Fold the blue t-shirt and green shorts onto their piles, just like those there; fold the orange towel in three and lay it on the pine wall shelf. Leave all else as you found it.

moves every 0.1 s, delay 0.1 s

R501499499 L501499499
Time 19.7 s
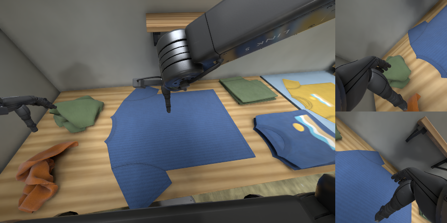C551 R499569319500600500493500600081t513490603i518589604m503590605r489590602l476588586e566490276 L392581308500600500508500400081t513510603i518411604m503411605r489410602l476412586e379524212 E496550

E490498
E467492
E433484
E401476
E378470
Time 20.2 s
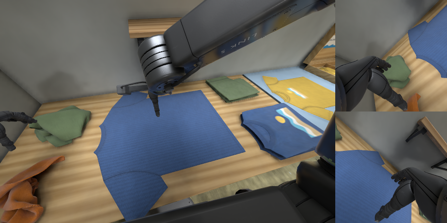C549 R489570318500600500482500598081t513490603i518589604m503590605r489590602l476588586e560490283 L384581295500600500519500402081t513510603i518411604m503411605r489410602l476412586e381525199 E489548

E371468
E380471
E405477
E441486
hold
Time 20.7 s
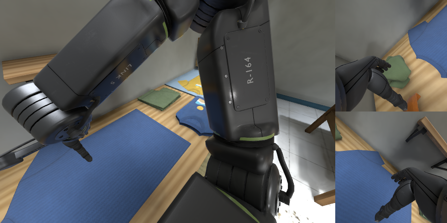C540 R437573292500600500425500566081t513490603i518589604m503590605r489590602l476588586e514494308 L368585209500600500575500434081t513510603i518411604m503411605r489410602l476412586e425528131 E452539

hold
hold
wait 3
E502501
E517505
E545512
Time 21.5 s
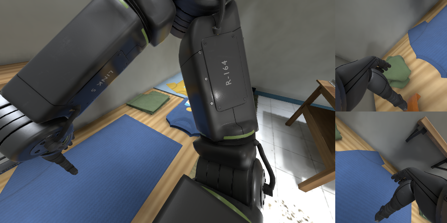C539 R433574288500600500421500562081t513490603i518589604m503590605r489590602l476588586e509494309 L369585201500600500579500439081t513510603i518411604m503411605r489410602l476412586e431529127 E448538

E580521
E610529
E630535
E634536
E623533
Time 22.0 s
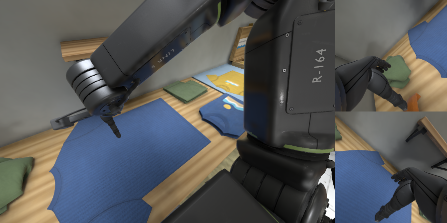C545 R463571310500600500452500588081t513490603i518589604m503590605r489590602l476588586e541492299 L369582256500600500548500412081t513510603i518411604m503411605r489410602l476412586e397526163 E472544

E597526
E561517
hold
hold
hold
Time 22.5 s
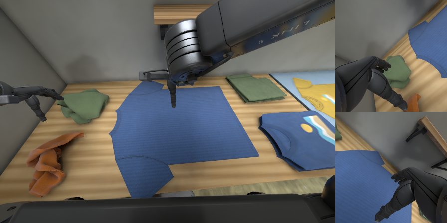C553 R505568319500600500499500600081t513490603i518589604m503590605r489590602l476588586e569489273 L397580315500600500502500400081t513510603i518411604m503411605r489410602l476412586e378524220 E499552

R501500499
hold
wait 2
B503494501
B509482504
B516468507
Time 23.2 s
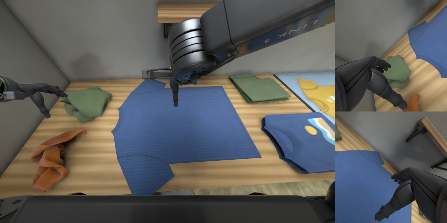C553 R506568320500600500500500600081t513490603i518589604m503590605r489590602l476588586e570489272 L398580316500600500500500400081t513510603i518411604m503411605r489410602l476412586e379524222 E500552

B522458510
B526450511
B527447512
B527448512
B524453511
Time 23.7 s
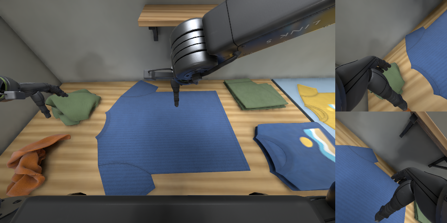C553 R506569320500600500500500600081t513490603i518589604m503590605r489590602l476588586e569489272 L398579316500600500500500400081t513510603i518411604m503411605r489410602l476412586e377523221 E500552

B520461508
B514473506
B507486503
hold
hold
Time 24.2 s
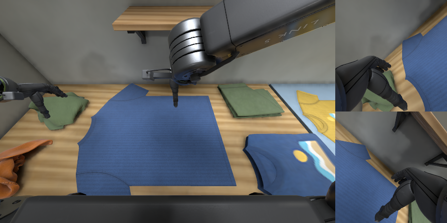C553 R505569319500600500500500600081t513490603i518589604m503590605r489590602l476588586e567489271 L397579316500600500500500400081t513510603i518411604m503411605r489410602l476412586e376523220 E500552

hold
hold
hold
hold
hold
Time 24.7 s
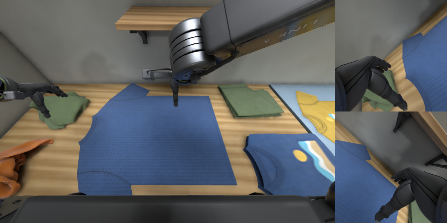C553 R506568320500600500500500600081t513490603i518589604m503590605r489590602l476588586e569489272 L398580316500600500500500400081t513510603i518411604m503411605r489410602l476412586e378524221 E500552

hold
R508507500t500504501i500496501m500496500r500496500l500497502e509507507 L507506505t500497501i500504501m500504500r500504500l500503502
R517514503t500509501i500491501m500491500r500491500l500493504e519515514 L514512511t500491501i500509501m500509500r500510500l500507504
R526522506t500511501i500487501m500488500r500488500l500491504e530524522 L521518518t500488501i500513501m500512500r500512500l500509504
R529525509t500513500i500488500m500488500r500488500l501490504e531526521 L524521522t500488500i500512500m500512500r500512500l501510504
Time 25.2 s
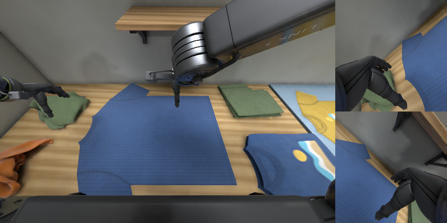C553 R508570320500600500500500600079t513494604i518584605m503586605r490586602l476585587e572491274 L400581318500600500500500400079t513507604i518416605m503415605r489414602l476415587e377525224 E500552

R531527510t500511500i500489500m500488500r500488500l501491503e531527518 L526523524t500489500i500511500m500512500r500512500l501509503
R530528510t500511500i500490500m500488500r500489500l500491501e531530517 L526524525501501500500t500489500i500510500m500512500r500511500l500509501e485569541
R528526510t500506500i500497500m500498500r500494500e529529514 L522522524501500500500t500493500i500503500m500502500r500506500e490607542
R526524511t501520497i500490499m500495499r500496500l500495500e528530513 L519520522t501480497i500509499m500504499r500504500l500505500e501617541
R525523512t500503500i500498500m500497500l500498500e528532511 L518519522t500498500i500502500m500503500l500502500e511596539
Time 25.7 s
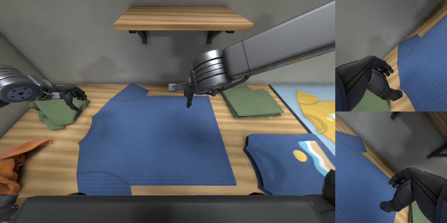C553 R520581324500600500500500600045t513510605i518568606m503568605r490568602l477570592e585502281 L409591328500600500499500400045t513490605i518432606m503432605r490432602l477430592e371547239 E500552

R527525514t501511498i500493499m500494499e531539511 L522521526t500490498i500507499m500506499e518565541
R531529518t499493501i500502500m500499500e534546510 L527523532t499507501i500498500m500501500e520542543
R533531522i500502500e535551507 L529525537e521527544
R534533524e532551504 L528525540e520517543
R532533525t500497500e526546501 L526525541e520510541
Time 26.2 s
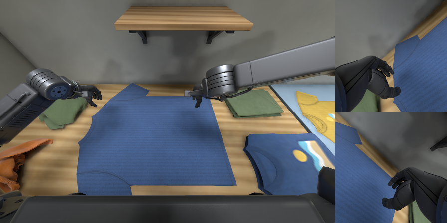C553 R531592331500600500500500600036t513516604i518564605m503565605r490566602l477568592e598519285 L418601340500600500500500400037t512484604i518436605m503435605r490434602l477432592e377576256 E500552

R530532527e521542500 L524525542e521507540
R528531528e515534500 L522524543e522504539
R526530530 L520523544e525505538
R525529532 L519521545e529508537
R523527533e501521506 L518521545e532511536
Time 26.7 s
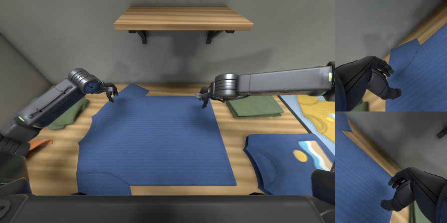C553 R543606343500600499500501600040t512513604i518565605m503566605r490566602l477568592e606535286 L428611358500600499500499400040t512487605i518434605m503434605r490434602l477432592e386579273 E500552

R521525535e500525507 L517520545
R520524535e495523510 L515518544
R518522536 L513516543
R516520536 L511515542
R513517535 L510513540
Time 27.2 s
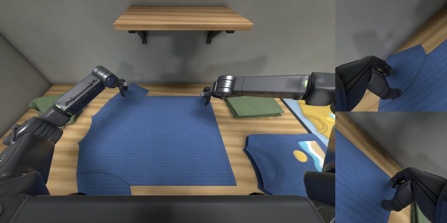C553 R552617358500600499500501600040t512513604i518565605m503566605r490566602l477568592e605544288 L435619377500600499500499400040t512487605i518434605m503434605r490434602l477432592e399583287 E500552

R512515534 L509512538
R509514532 L507511535
R508512529 L505509531
R504507519 L503506520
R502503509
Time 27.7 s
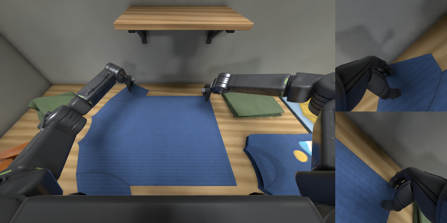C553 R557624372500600499500501600040t512513604i518565605m503566605r490566602l477568592e600548294 L440624393500600499500499400040t512487605i518434605m503434605r490434602l477432592e415582298 E500552

R500499502 L499500502
hold
hold
hold
hold
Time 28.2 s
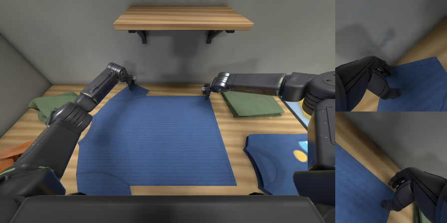C553 R558625374500600500500500600040t512513604i518565605m503566605r490566602l477568592e598549295 L440625396500600500500500400040t512487605i518434605m503434605r490434602l477432592e418581300 E500552

hold
L499499497
R500499498 L499498497
hold
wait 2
R501501498 L499501502
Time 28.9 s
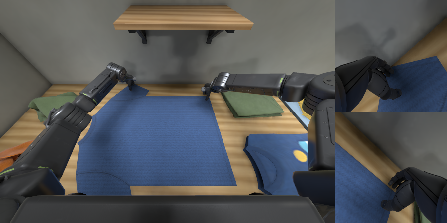C553 R558625374500600500500500600040t512513604i518565605m503566605r490566602l477568592e598549295 L440625395500600500500500400040t512487605i518434605m503434605r490434602l477432592e418581299 E500552

R502503498 L498502505
R503506498 L498504508
R504508499 L497506509
R503509499 L498508508
R502509498 L498509505
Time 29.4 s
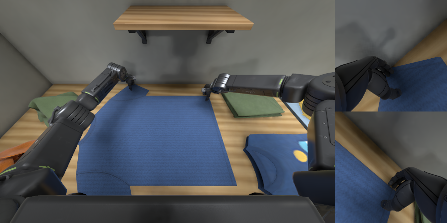C553 R559627374500600500500500600040t512513604i518565605m503566605r490566602l477568592e599550295 L439626398500600500500500400040t512487605i518434605m503434605r490434602l477432592e421580301 E500552

R500508498 L499509502
R500506498 L499508500
R500504499 L500505499
hold
Lt501500500
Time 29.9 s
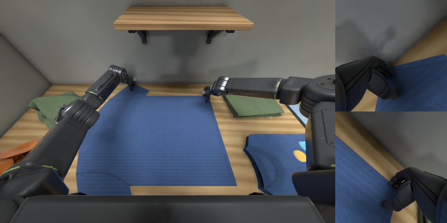C553 R559630374500600500500500600040t512513604i518565605m503566605r490566602l477568592e599552295 L439630400500600500500500400040t512487605i518435605m503434605r490434602l477432592e424580303 E500552

Lt501500500m500500501
L500501499
Ri500501500m500500501
hold
Rt500505500i500495500m500495500r500495500l500495500 Lt501495500i500505500m500505500r500505500l500505500
R500502497 L500502497
R500502496m500495500r500495500l500495500 L500502496m500505500r500505500l500505500
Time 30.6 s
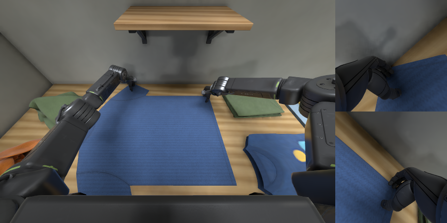C553 R559630374500600500500500600037t512514604i518563605m503563605r490564602l477565592e598552296 L439630400500600500500500400037t512486605i518437605m503436605r490436602l477435592e425580303 E500552

R500502495t500504500i500495500m500495500r500495500l500495500 L499502495t500495500i500504500m500505500r500505500l500505500
R500502496t500504500i500495500m500495500r500495500l500495500 L500501495i500504500m500505500r500505500l500505500
R500502496t500504500i500495500m500495500r500495500l500495500 L500502495t500495500i500504500m500505500r500505500l500505500
R500502496t500504500i500495500m500495500r500495500l500495500 L500502495t500495500i500504500m500505500r500505500l500505500
R500502495t500504500i500495500m500496500r500495500l500495500 L500502495t500495500i500504500m500505500r500505500l500505500
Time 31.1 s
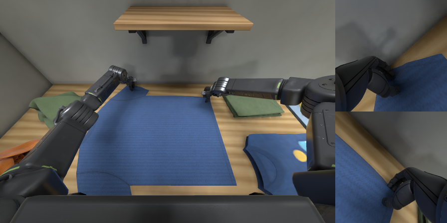C553 R559630373500600500500500600024t512519604i518556605m503556605r490556602l477557592e599552295 L439630399500600500500500400025t512481605i517443605m503444605r490444602l477443592e423581302 E500552

R500502495t500504500i500495500m500495500r500495500l500495500 L499502495t500495500i500504500m500505500r500505500l500505500
R500502495t500504500i500495500m500496500r500494500l500495500 L499502495t500495500i500504500m500505500r500505500l500505500
R500502496t500504500i500495500m500496500r500494500l500495500 L499502495t500495500i500504500m500505500r500505500l500505500
R500502496t500504500i500495500m500495500r500494500l500495500 L500502495t500494500i500504500m500505500r500505500l500505500
R500502495t500504500i500494500r500494500l501495500 L500502495t500494500i500505500m500505500r500506500l500505500
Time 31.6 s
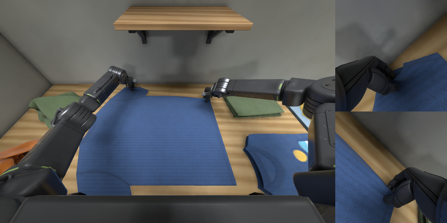C553 R559630372500600500500500600012t513525604i518549606m503550605r490548603l476550592e600552295 L439630397500600500500500400012t513474605i517449605m503451605r490451602l476450592e421582301 E500552

R500502495t500504500i500494500m500495500r500494500l501495500 L500502495t500494500i500505500m500505500r500506500l501505500
R500502495t500504500i500493499m500495500r500494500l500495500 L499502495t500493499i500505500m500505500r500506500l501506500
R500502495t500505500i500492498m500495500r500494499l500495500 L499502495t500493499i500505500m500505500r500506500l500506500
Rt500505500m500494500l500496500 Lt500493500i500506500m500506500
Rt500506500m500494500 Lt500493500i500507499
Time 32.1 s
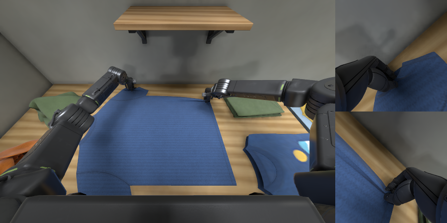C553 R559630370500600500500500600002t513529605i518543606m503543606r489539602l476542592e601552294 L439630396500600500500500400001t512469605i518454606m503457606r489460603l476459592e419583300 E500552

Lt500497499i500507498m500501499
Rt502518494i498489496m501495497 Lt501485495i499508497m501505497
R500503498t504534483i497480490m501490494 Lt504468486i498515493m501510495
Rt507543471i496474485m501486491 Lt506454473i497522488m502515492
Lt507452469i497524486m502515491
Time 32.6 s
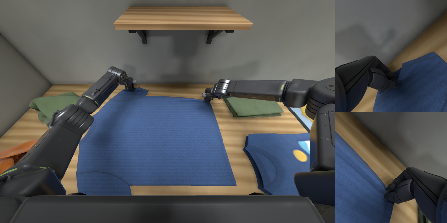C553 R559630370500600500500500600000t512531605i518542606m504541606r489538602l477540592e601551294 L439630396500600500500500400000t512469606i519457606m502459606r489462603l476460592e419583300 E500552

hold
hold
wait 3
Re503510498
Re506519495 Le502502501
Re508525492
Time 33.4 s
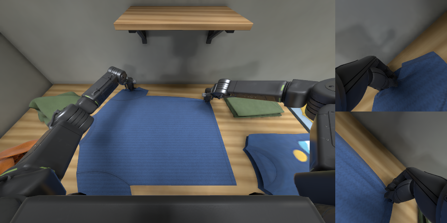C553 R559630370500600500500500600000t513532605i518542606m504541606r489538602l477540592e601552294 L439630396500600500500500400000t513467606i518455606m503459606r489462603l476460592e419583300 E500552

R500500498501500500500 L500497498501500500500
R501496497503500500500e507512493 L500485496503500500500
R500491496506500500500e509506491 L500473492505500500500
R500487494507500500500 L499464487507500500500t507454470
R500485492507500500500 L500461481507500500500
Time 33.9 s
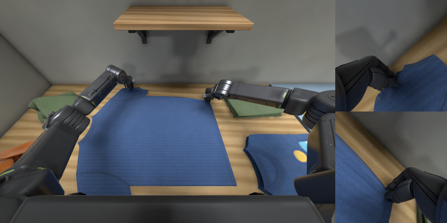C553 R559629369500600504500496600000t513532605i519542606m504541606r489538602l477540592e605559289 L439625394500600504500504400000t513467606i518455606m503459606r489462603l476460592e416583297 E500552

R500486490507500500500 L500463477507500500500
R500487489507500500500 L500465473507500499500
R500488488507500500500 L499467469507500499500
R500488486507500500500 L499470464507500500500
R500488485508500500500 L500472460507500500500
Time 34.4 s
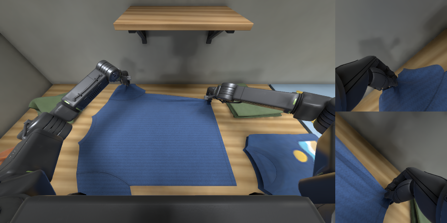C553 R559623365500599514500486599000t513532605i519542606m504541606r489538602l477540592e609559285 L439610385500599515500515401000t513466606i518455606m503459606r489462603l476460592e404583290 E500552

R500490483508500500500 L500476457507500500500
R500491483507500500500 L500479454507500500500
R500493482507500500500 L500483452506500500500
R500494481507500500500 L500487450506500500500
R496496480507499501500e509513484 L500491448506500499500e473492466
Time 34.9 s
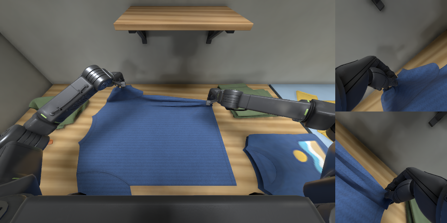C553 R559619359500597525500475597000t513532605i519542605m504541606r489538602l477540592e614559279 L439601367499597525500525403000t513466606i518455606m503459606r489462603l476460592e391583279 E500552

R496497480507499501500e509532478 L500495448507501499500
R500497483506500500500e508540475 L500498455506501500500
R505498489e505532480 L501499470
R505499495e502515490 L500500486501500500500
L500500496
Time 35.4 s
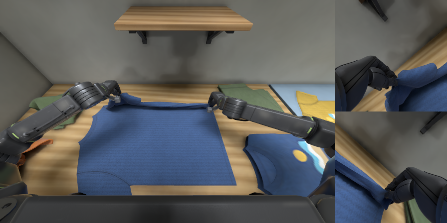C553 R559618353500595532500468595000t513532605i519542605m504541606r489538602l477540592e618570271 L439599350500594534500534406000t513466606i518455606m503459606r489462603l476460592e381580266 E500552

hold
hold
hold
hold
hold
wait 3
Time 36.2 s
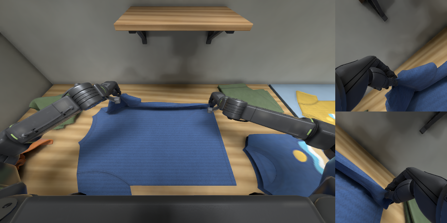C553 R559618353500595533500467595000t513532605i519542605m504541606r489538602l477540592e618571270 L439599350500594533500533406000t513466606i518455606m503459606r489462603l476460592e381579265 E500552

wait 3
R500499500 L500500500
R500499501 L500500501 B498500500
R500499503501500500500 L500500503 B496500500
R500499505 L500499504 B495500500
R500499506 L500498506 B493500500
R500500509 L500499509 B492500500
R500500511 L500499511 B490500500
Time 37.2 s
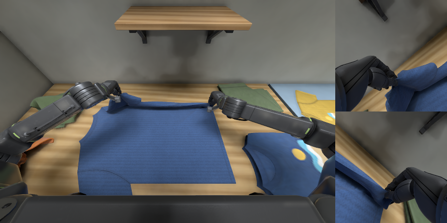C553 R559618355500594533500467594000t513532605i519542605m504541606r489538602l477540592e618571271 L439599351500594533500533406000t513466606i518455606m503459606r489462603l476460592e382580266 E500552

R500499513 L500499512 B489500500
R500499514 L500499514 B488500499
R500498515 L500499515 B487500499
R500499517 L500500517 B485500500
R499499518 L500499518 B484500500
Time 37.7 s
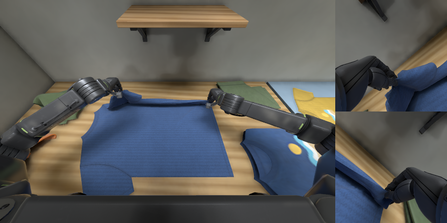C553 R559618361500594533500467594000t513532605i519542605m504541606r489538602l477540592e616572274 L439599357500594533500533406000t513466606i518455606m503459606r489462603l476460592e384581269 E500552

R500499519 L500499518 B484500500
R500499519 L500499519 B484500500
R501500520 L500500520 B484500500
R500499521 L500499521 B483500499
R500499521 L500499520 B483500499
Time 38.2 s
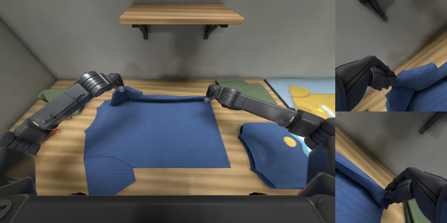C553 R559619369500594533500467594000t513532605i519542605m504541606r489538602l477540592e612573279 L439599365500594533500533406000t513466606i518455606m503459606r489462603l476460592e388583274 E500552

R500498520 L500499520 B483500500
R500499520 L500499519 B484500500
R500499520 L499499520 B484500500
R500499519 L500499519 B484500500
R500499517 L500499518 B485500500
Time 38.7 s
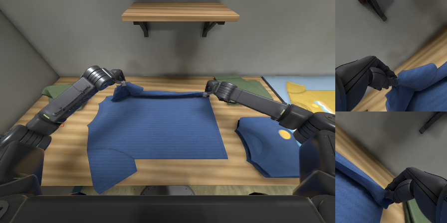C553 R559618378500594533500467594000t513532605i519542606m504541606r489538602l477540592e608573284 L439599374500594533500533406000t513466606i518455606m503459606r489462603l476460592e392583280 E500552

R500499516 L500499516 B487500499
R500499515 L500499515 B488500499
R501500515 L500499514 B489500500
R500499512 L500499512 B490500500
R500498510 L500499510 B491500500
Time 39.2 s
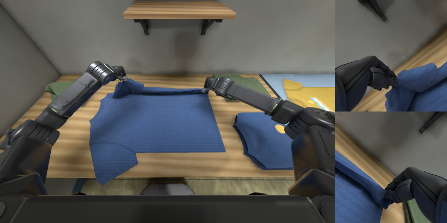C553 R559619385500594533500467594000t513532605i519542606m504541606r489538602l477540592e604573288 L438599382500594533500533406000t513466606i518455606m503459606r489462603l476460592e396583284 E500552

R500499508 L500499508 B492500500
R500499507 L500499506 B494500500
R500499505 L500499504 B496500500
L500499503
hold
